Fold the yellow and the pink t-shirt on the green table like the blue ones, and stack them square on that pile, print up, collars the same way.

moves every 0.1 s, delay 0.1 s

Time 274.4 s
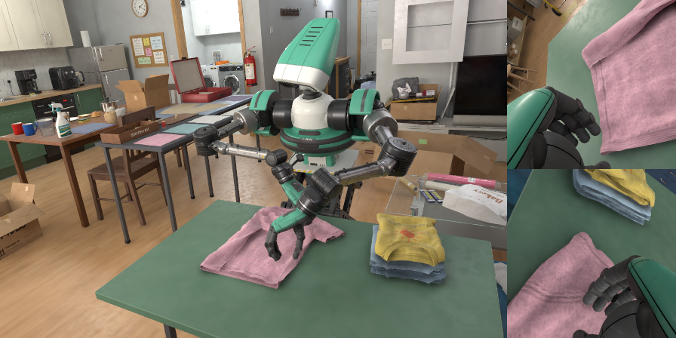C520 R532646518495600505567507426029t515525624i521569625m504569625r488570622l473571609e451591582 L509636454494598481597501475029t515475624i521431625m504431625r488430621l472429609e598595507

R529493487498505498500 L492504498
R530495487498504498500 L492504499
R530496487497504498500 L493504499
R529496487497505498500e522499483 L494504500
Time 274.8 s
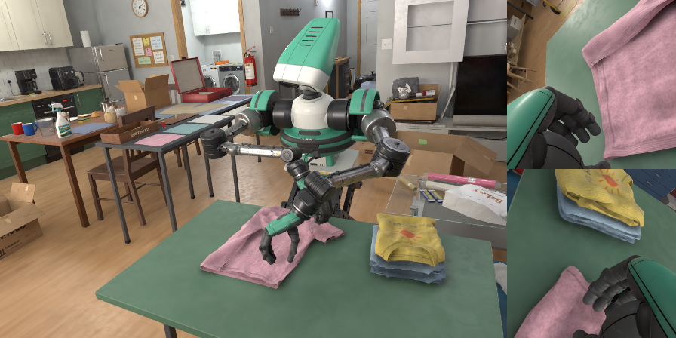C520 R545643512498600503562503422029t515525624i521569625m504569625r488570622l473571609e459593574 L506638453495598480597500476029t515475624i521431625m504431625r488430621l472429609e594595508

R523497490498504499500 L495503500
R516498494498502499500 L497502500
R508500497 L498501500
hold
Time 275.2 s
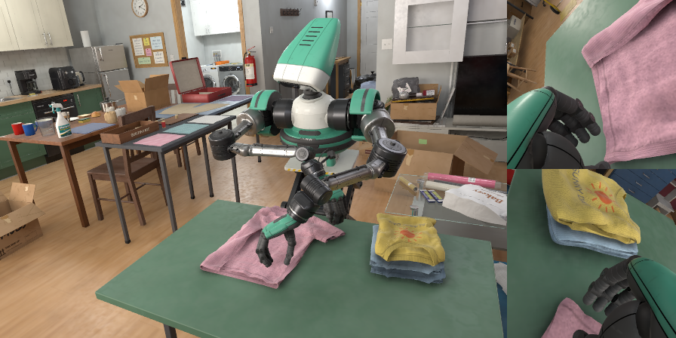C520 R554642508500600500559500419029t515525624i521569625m504569625r488570622l473571609e465592570 L504640453495598480597500475029t515475624i521431625m504431625r488430621l472429609e592595508

R500500500500500500500
hold
R500499501
hold
R500501500 L500501500
R500503500 L499504500
R501506500 L499508500
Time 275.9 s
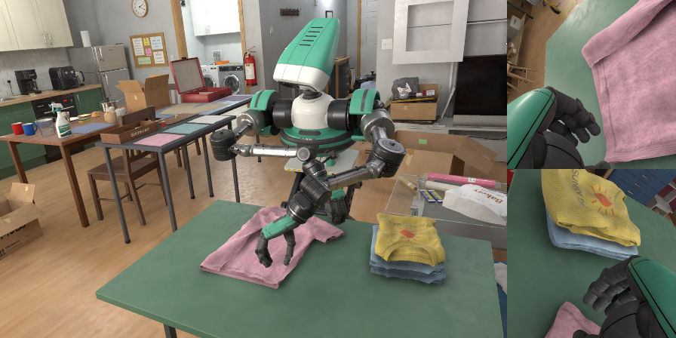C520 R554642508500600500559500419029t515525624i521569625m504569625r488570622l473571609e465593570 L504640453495598480597500476029t515475624i521431625m504431625r488430621l472429609e592595508

R501509499 L499510500500501500500
R501510499 L499512499
R501510500 L498512499500501500500
R501510500 L498512500
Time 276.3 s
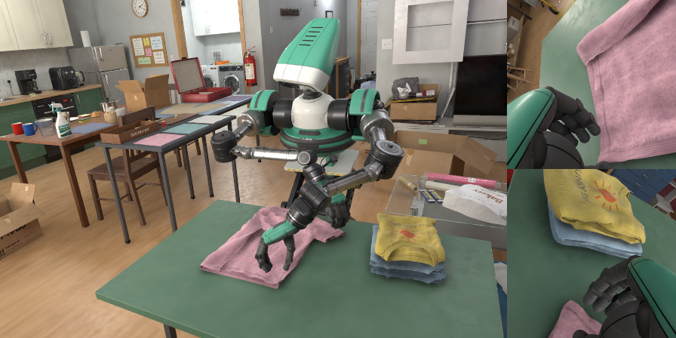C520 R554646507500600500559500419029t515525624i521569625m504569625r488570622l473571609e466595570 L503645453495598480597500475029t515475624i521431625m504431625r488430621l472429609e590597509

R501511500 L499512500
R500511500 L500512500
R500512500 L500512500
R500511500 L500510500
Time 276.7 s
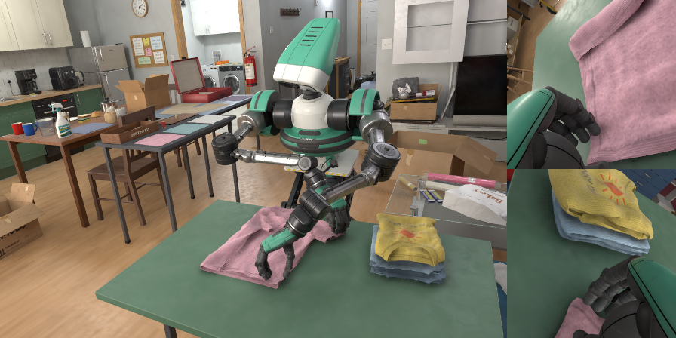C520 R555651507500600500559500419029t515525624i521569625m504569625r488570622l473571609e467597570 L503650452495598480597500474029t515475624i521431625m504431625r488430621l472429609e588599510

R500508501 L500507500
L500504500
R500501500
L500502500500500500500
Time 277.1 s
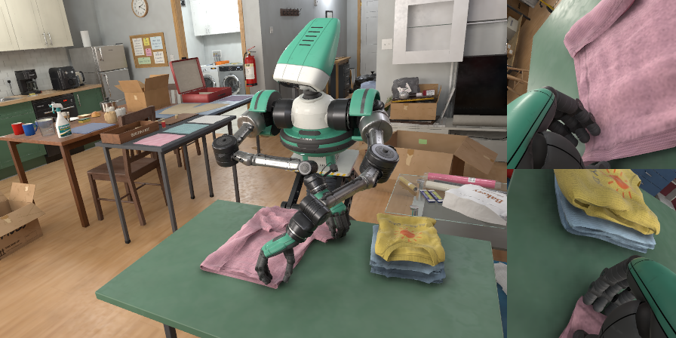C520 R555654508500600500559500419029t515525624i521569625m504569625r488570622l473571609e467598571 L502652452495598480597500474029t515475624i521432625m504431625r488430621l472429609e588600510

Li500499501
Ri501500500
Rt500506500i501496500m500495500r500494500l500495500 Lt500494500i500503501m500505500r500505500l500505500
R499501501 Lt500495500i500504500
Ri500496500m500495500r500494500l500495500 L499502500t500495500i500505500m500505500l500505500
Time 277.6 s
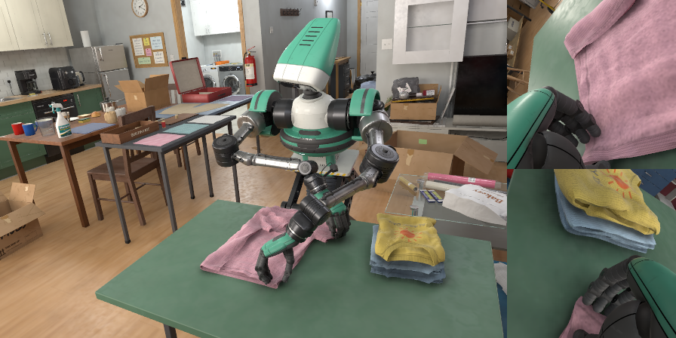C520 R554654508500600500559500419023t515528625i521566625m504565625r488565622l472567610e467598571 L502652453494598480597500474022t515472624i521434626m504434626r488434621l472432609e588600510

R499501502t500505500i500496500m500495500r500494500l500494500 L498502500t500496500i500506500m500506500r500505500l500505500
R498501502i500496500m500495500r500494500l500494500 L498502500t500496500i500505500m500505500l500505500
R498501502t500505500i500496500m500495500r500494500l500494500 L498502500t500496500i500505500m500506500r500505500l500505500
R498501502t500505500i500496500m500495500r500494499l500494500 L498502501t500495500i500506500m500506500r500505500l500505500
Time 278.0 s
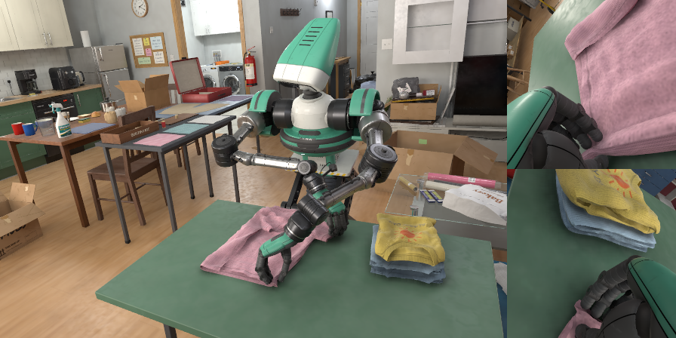C520 R554654509500600500559500419013t515533625i521562625m504560625r488559622l472561610e466599571 L501652453494598480597500474012t515467624i521440626m504441626r488439621l472438609e586600510

R498501502t500505500i500496500m500495500r500494499l500494500 L498502501t500495500i500505500m500506500r500505500l500505500
R498501502t500505500i500496500m500495500r500494500l500494500 L498502500t500495500i500506500m500506500r500505500l500505500
R498501502t500506500i500496500m500495500r500495500l500494500 L498502500t499495500i500506500m500506500r500505500l500505500
R499501502t500506500i500495500m500495500r500495500l500494500 L498502500t499495500i500506500m500506500r500505500l500505500
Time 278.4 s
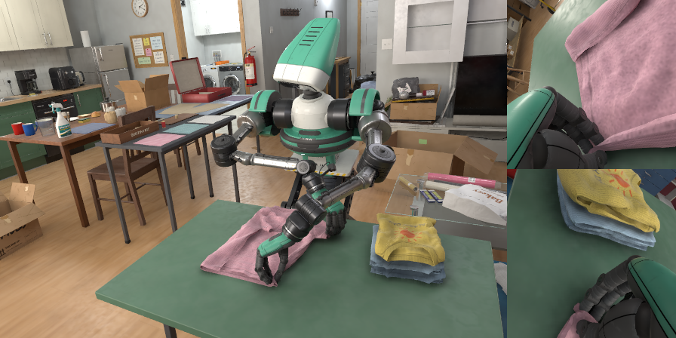C520 R553654509500600500559500419003t515538625i521557625m504554626r488552622l472553610e465599572 L500652453494598480597500474002t515464625i521446626m504447626r488445622l472444609e585600510

R499501502t500507500i500495500m500494500r500495500 L498502500t500493499i500507498m500506499r500505500l501505500
Rt500508499i500495500m500494499 Li500504499m500503499r500506500l501505500
Rt500507499i500494499m500494499 Lt501485495i500508497m501505497r500505500
R499502500t500504498i499493498m500498498 Lt501479493i499511496m501506497
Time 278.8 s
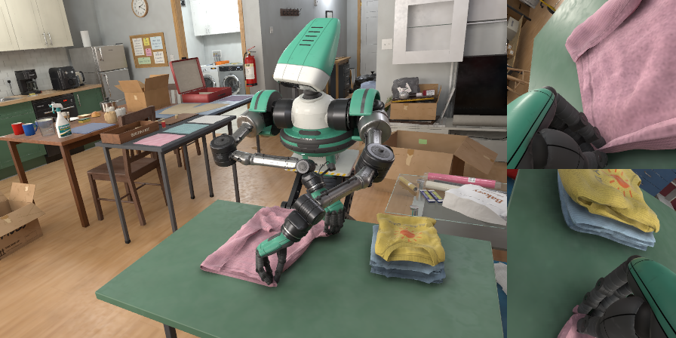C520 R553653510500600499559499419000t515539626i522554626m504552627r488547622l472549610e465599572 L499652453495598480597500474000t515464626i521448626m503450626r488452622l473450609e585599511

Rt501506498i499496499m500497498 Lt502476491i499513495m501507496
Rt501515496i499492498m500493498 L500502501
Rt502522493i499489496m500491497
Rt502526491i499487495m501491496
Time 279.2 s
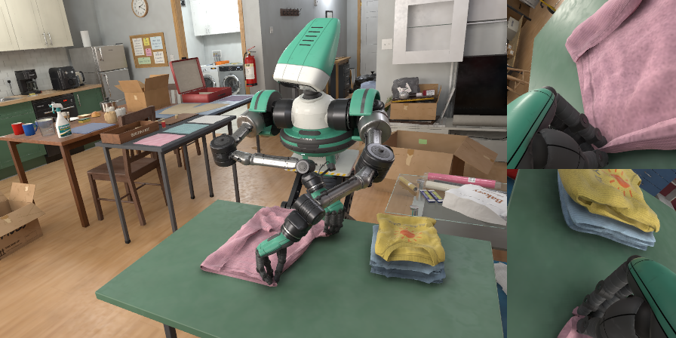C520 R553653510500600500559499419000t515539626i522553626m503550627r488547622l472549610e465599572 L499652453494598480597500474000t516464626i523449626m504450626r488453622l473451609e585600511

hold
hold
R497494502499499499500m501491496e495494501 L500500501e501496498
R495486503498498499500 L499497502499500499500
R492477505497497498500 L498494502498500498500
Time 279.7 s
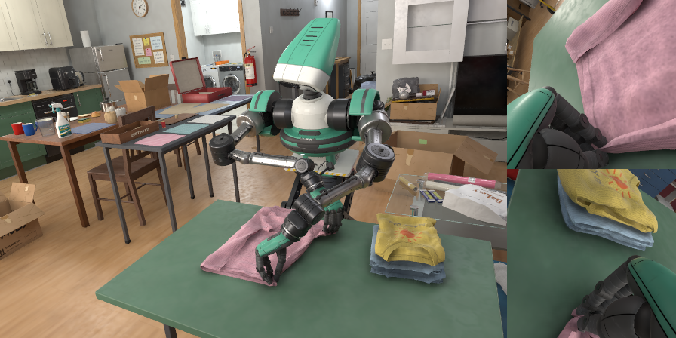C520 R552651510501600498560498420000t515541626i523552626m504551627r488547622l472549610e463597573 L499652454495598479597499474000t516464626i523449626m504450626r488453622l473451609e585598510

R489473507497495497500 L496492503498500498500
R486472508497493496500 L495492503498500498500
R484474509497492496500 L495493504498501497500
R481476511497490497500 L495494503497501497500
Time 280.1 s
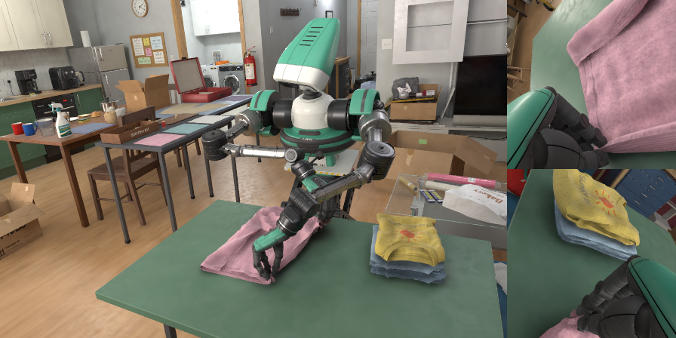C520 R546639514506600493567491426000t515541626i523552626m504551627r488547622l472549610e454593579 L497649455498597477596495474000t516464626i523449626m504451626r488453622l473451609e585597510

R478477512497489497500 L494494503497500496500
R477482512497489496500 L493496504497500496500
R475487513497489496500e478495526 L492496505497500497500
R474493514497488496500e480498528 L492497505497501497500
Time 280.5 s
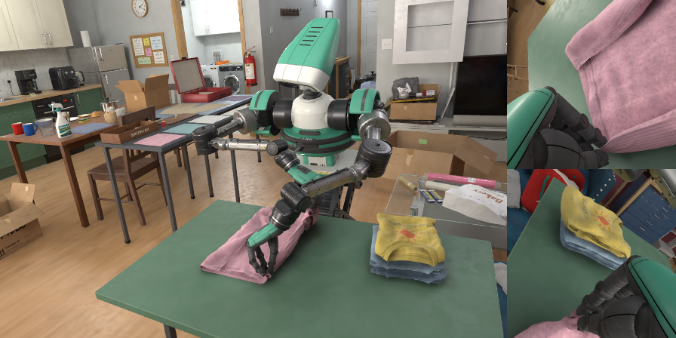C520 R537632519513599490577484439000t515541626i523552626m504551627r488547622l472549610e445590589 L495647456503596472596489474000t517464626i523449626m504451626r488453622l473451609e582595510

R472495514498488496500 L492497504497501496500
R471496514498487496500 L491497505497502496500
R471499515498487497500 L491499506497502497500
R472502514499488497500 L491499505497501497500
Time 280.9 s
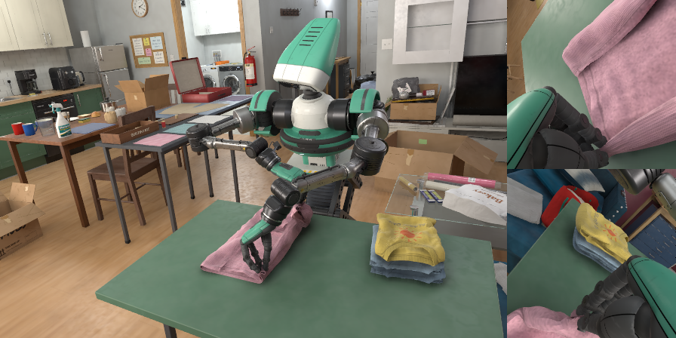C520 R525630525520597489586477454000t515541626i523552626m504551627r488547622l472549610e438592602 L491646458508594468595483472000t517464626i523449626m504451626r488453622l473451609e578593511

R472506514499488497500 L491500505497500497500
R472510513499488496500 L491501505497500497500
R474512513499489496500 L491501506497501497500
R475514512499489497500e497506516 L491501505497501497500
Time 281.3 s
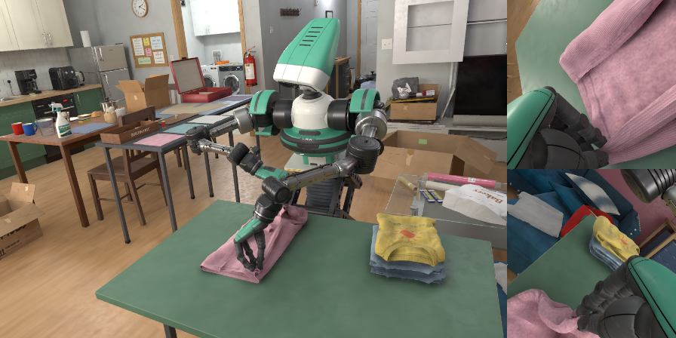C520 R513634531527596491591472470000t515541626i523552626m504551627r488547622l472549610e436597612 L487646460512592464593477473000t517464626i523449626m504451626r488453622l473451609e574592512

R477516512499489497500 L491502505497500497500
R478519511499489497500 L492503505497500497500
R480521509499489497500 L492504505497501497500
R485518507500492497500 L493503504497501498500
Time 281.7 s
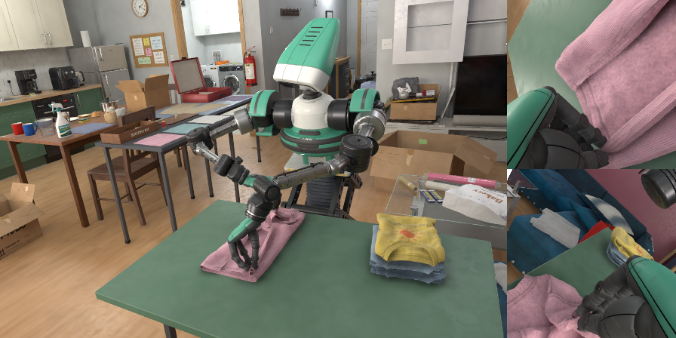C520 R504642536532594494593467485000t515541626i523552626m504551627r488547622l472549610e436600616 L484648462515590460592472473000t517464626i523449626m504451626r488453622l473451609e570592514

R491513505500495498500 L495502503
R496506502500497500500
hold
R500500500
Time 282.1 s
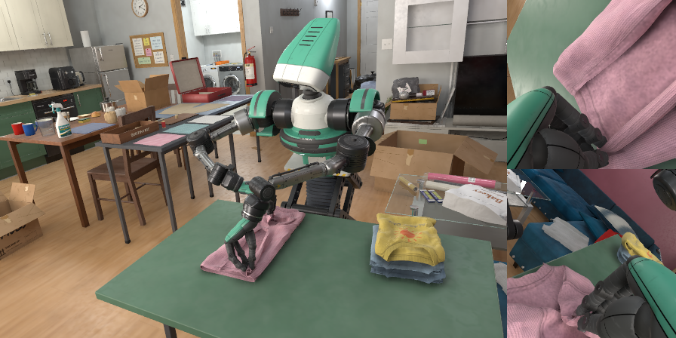C520 R502645537534594496593466490000t515541626i523552626m504551627r488547622l472549610e436601616 L483648463516589458592471473000t517464626i523449626m504451626r488453622l473451609e568592515

hold
hold
R500500501500500501500t501515495i498494498m500497497r499505500l499504500 Lt500483494i497506497m500501498r499495500l499496501
R500500501500501502500t501499498i499505499m500508499r499515502l499511500 L500500500t499497497i499494500m500491499r500489500l499491501
R499500501500501503500t500488498i499512499m500517500r500517500l500516500 L499500501t499507498i499487500m500486500r500484501l499485500
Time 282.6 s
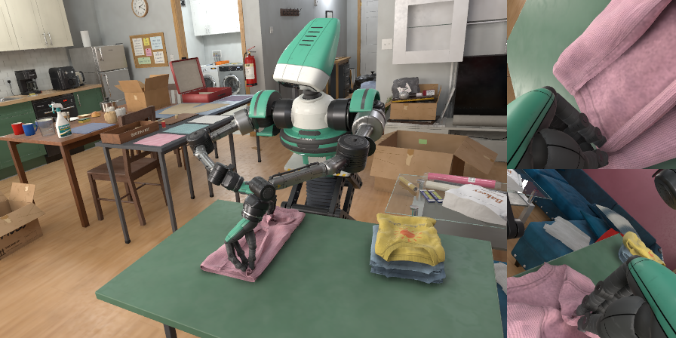C520 R502645537533594496594467490000t514541626i522553626m503553626r487552622l471553610e436601617 L483648462516589458592471473000t516463625i522447626m504448625r487449621l472447610e568592515

R498500501500501503500t501486498i499515499m501515499r501511499l501515500 Lt499510499i499486499m500485500r501489500
R498500501501501504500t500487500m500509499r501507499l501509500 L499499501t499511500i499489499r500490500l501490499
R499500502501501504500t500494500i500505500m500502499l501504499 L499499501t500505501i499495500m500496500l501494500
R499500502500501504500i500499500 L499499501500500501500t500501500i500499500
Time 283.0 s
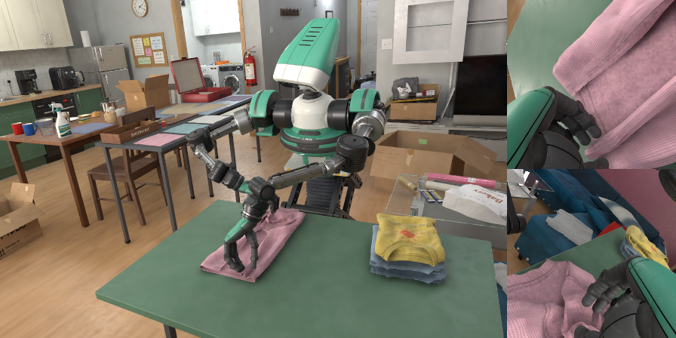C520 R501646538528596497595472488025t515527624i521567625m504567625r488565622l472567609e435600617 L482648463516589458592471473024t515473624i521433625m504433625r488435622l472433609e568592515

R498499502500501504500i500498500m500499500l500501500 L499500501i500501500r500499500
R498499501500501504500i500499500 L499500501
R499500501501501503500
R499500501501500502500t500501500 L499500500
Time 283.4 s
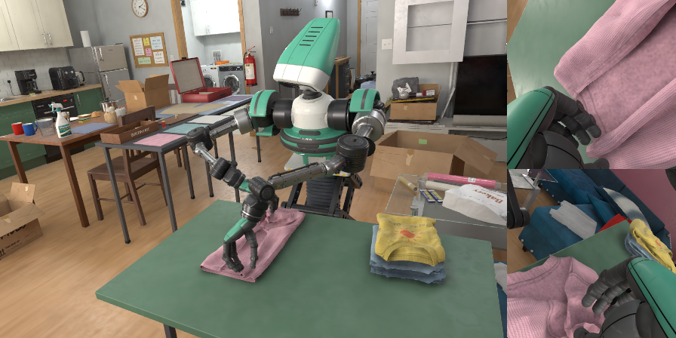C520 R500646538522597497596477486023t515527624i521566625m504566625r488566622l472568609e435599617 L482648463515590458592472473023t515472624i521434625m504434625r488433622l473432609e568592515

R500500501500500502500
hold
L500499501
hold
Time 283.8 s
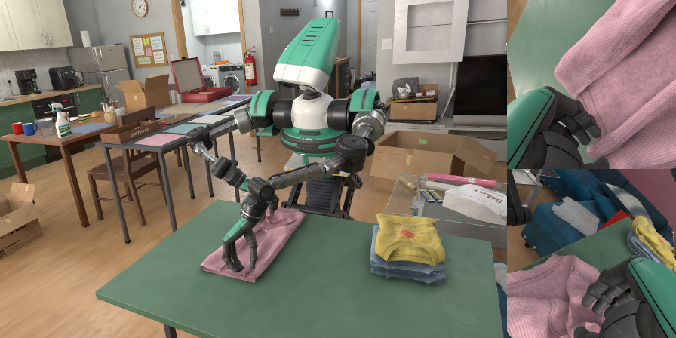C520 R499646539521598497597479486023t515528624i521566625m504566625r488566622l472568609e435598617 L481648463515590458592472473023t515472624i521434625m504434625r488433622l473432609e568592515

hold
R496500501501502503500 L497500502501499501500
R492501503501504506500 L493500504502499503500
R487500505502506509500 L490500506502499504500
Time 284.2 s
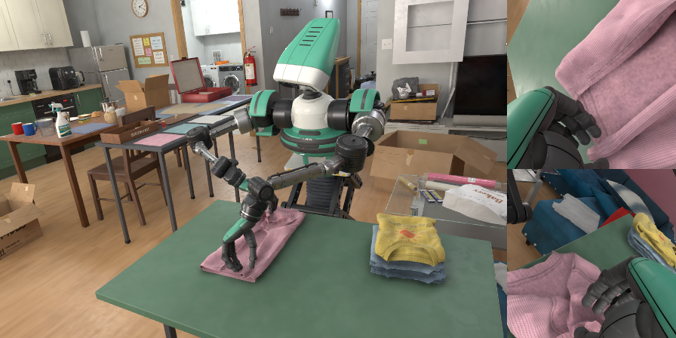C520 R498646539516599497597483483023t515528624i521566625m504566625r488566622l472568609e434597618 L480649464514590460593474473023t515472624i521434625m504434625r488433622l473432609e567592516

R482500508502508511500e495486511 L488500507502498504500
R476500510502510510500e494485517 L487498509503497504500
R472499511502512508500 L487496509503496505500
R473494507502513505500 L493492506504493505500
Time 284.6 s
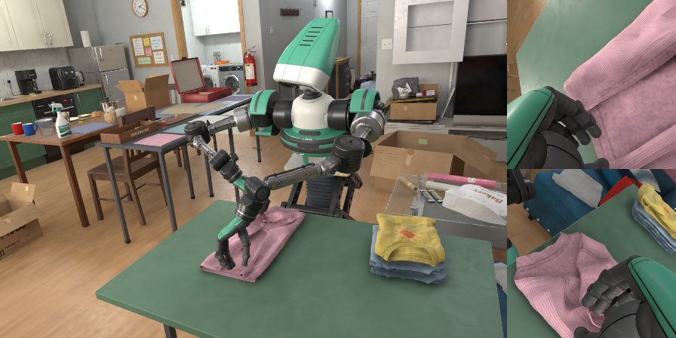C520 R487646543502600499595498469022t515528624i521566625m504566625r488566622l472568609e432592625 L474648468510593464595481476023t515472624i521434625m504434625r488433622l473432609e565593517

R475488502501513502500 L500488503505491505500
R476482495501513501500 L506482500505490505500
R477477489500513500500 L509478499505490504500e517491490
R481478484500513500500 L509479498505490504500
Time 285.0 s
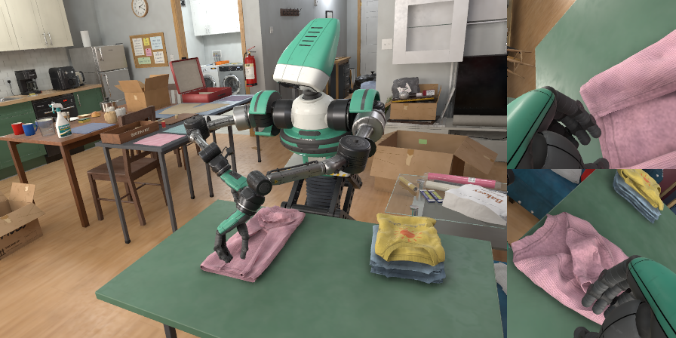C520 R477639542500600500587500451022t515528624i521566625m504566625r488566622l472568609e431588631 L476641468508596472599489489023t515472624i521434625m504434625r488433622l473432609e571591513

R485482482500514500500 L508483497505490504500
R488486481500515500500 L509488497504490504500
R489488480500515500500 L509489496504490503500
R489489478500514500500 L510490496504491503500
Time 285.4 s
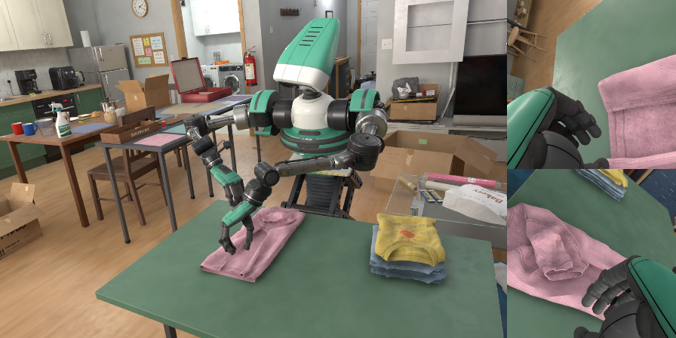C520 R471632534501600500575500433022t515528624i521566625m504566625r488566622l472568609e431587629 L480635467506598479600495503023t515472624i521434625m504434625r488433622l473432609e577590511

R489490476500514501500 L510491496503491503500
R489491474500515501500 L511493495503491503500
R490493474500515500500e501495484 L511495496503491503500
R493496479500511500500 L509497497503493502500
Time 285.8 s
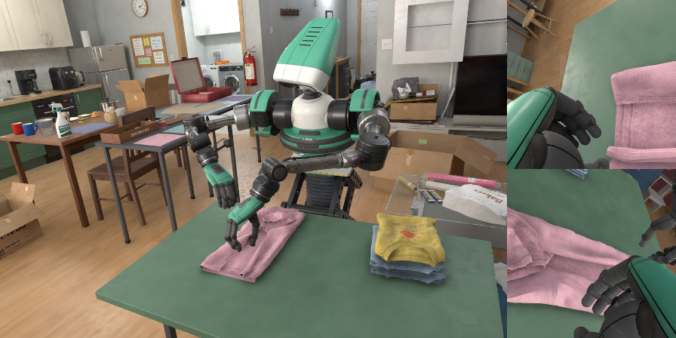C520 R466629523501600501558500419022t515528624i521566625m504566625r488566622l472568609e432586622 L484632466504599485599499517023t515472624i521434625m504434625r488433622l473432609e583590509

R495498485499507500500 L506499498502496502500
R497499493499504500500 L503499499501498501500
hold
hold
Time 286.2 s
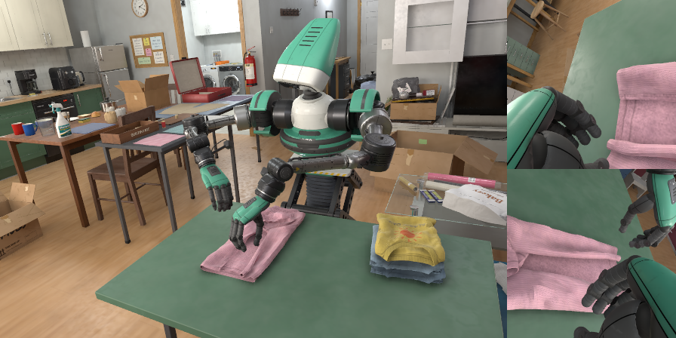C520 R464628519501600500553499415022t515528624i521566625m504566625r488566622l472568609e432585620 L485632465503599487598500521023t515472624i521434625m504434625r488433622l473432609e585590508

hold
R499500488501504501500t500496500i500503500m500503500r500504500l500503500 L501500499501498500500t500504500i500497500m500497500r500497500l500496500
R497501475501508501500t500493500i500507500m500507500r500507500l500507500 L501501497502496500500t500507500i500493500m500494500r500493500l500493500
R495503464501511501500 L501504496503493500500r500494500
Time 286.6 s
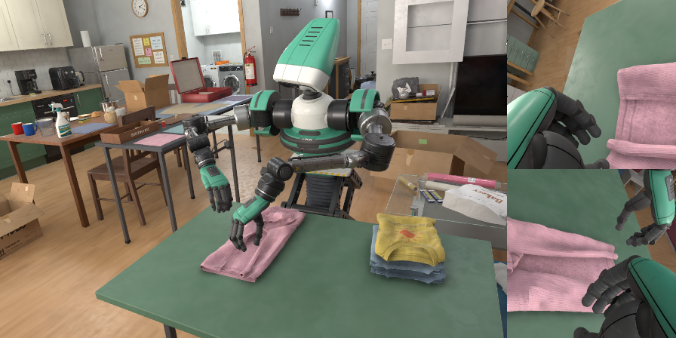C520 R464628514500600501548501412028t515525624i521568625m504569625r488569622l472571610e433585615 L486632465503599488597500523029t515475624i521431625m504431625r488431622l473429610e585590508

R494505458501514501500 L501506496504492499500
R494506455501516501500 L500507495505491499500
R494508456501516501500e516498462 L499507495505491500500
R494511458502514500500e519498462 L498509496505491500500
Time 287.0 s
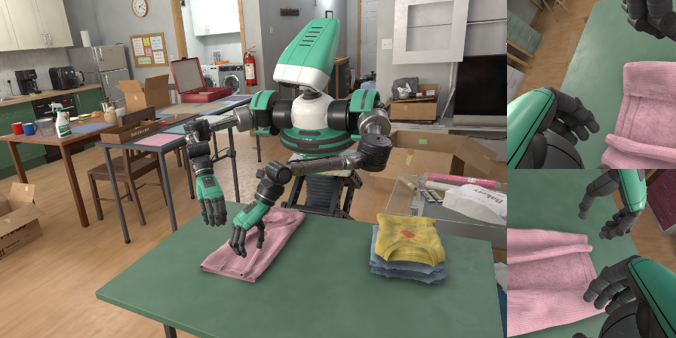C520 R461632496500600504528503404036t515521624i521573625m504573626r488573622l472575609e438586599 L486635463505600496593497535036t515479624i521427625m504428625r488427622l473425610e582590509

R494515459502513499500e522501462 L498511495506490500500
R495521459503513498500 L496514495506490500500
R495524462503513498500 L494515495506490500500
R496521471502510499500 L494512497505492500500
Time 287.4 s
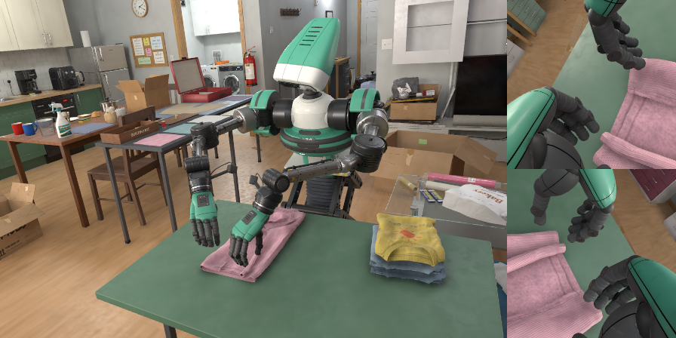C520 R459640479504600509509508401036t515521624i521573625m504573626r488573622l472575609e449588583 L484641461505600506587493548036t515479624i521427625m504428625r488427622l473425609e576591511

R497515481501506500500 L496508498503495500500
R499507491500503500500 L498504500501497500500
L500501501
hold
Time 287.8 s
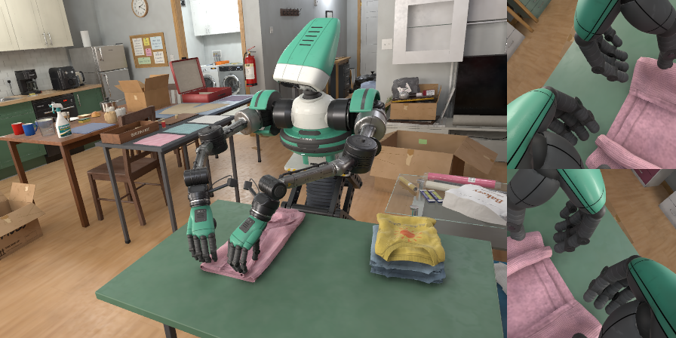C520 R458644474505599510504509401036t515521624i521573625m504573626r488573622l472575609e455589577 L483643461505599509585491553036t515479624i521427625m504428625r488427622l473425609e573592513

hold
R499503499 L499502499
R498505498 L498505497501500499500
R498508497 L497508497
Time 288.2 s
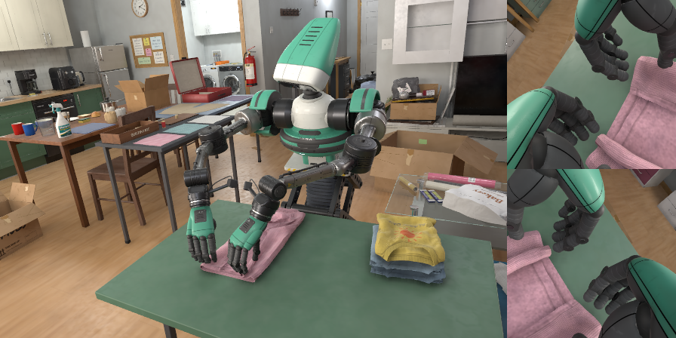C520 R458645474505599509504509400036t515521624i521573625m504573626r488573622l472575609e455589577 L483645460505599509585491552036t515479624i521427625m504428625r488427622l473425609e571592513

R497509496501500500500 L497509497
R498511497 L498511498501500500500
R499511499 L499511499
R500511500500500499500 L500511500
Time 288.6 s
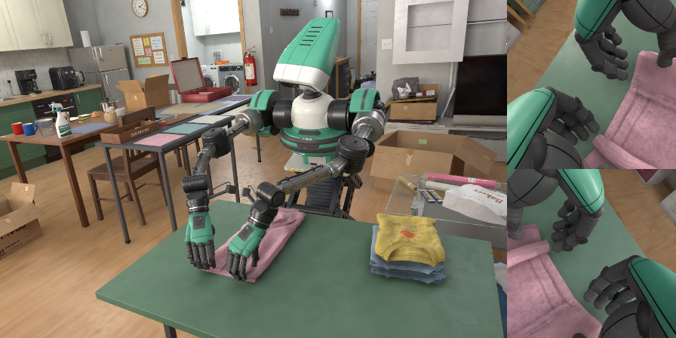C520 R457650472505599511504510401036t515521624i521573625m504573626r488573622l472575609e458591575 L481649459506599511585489552036t515479624i521427625m504428625r488427622l473425609e567593516

R500510500 L500510500
R501508500 L500508500
R500505500 L500505500
R500502500
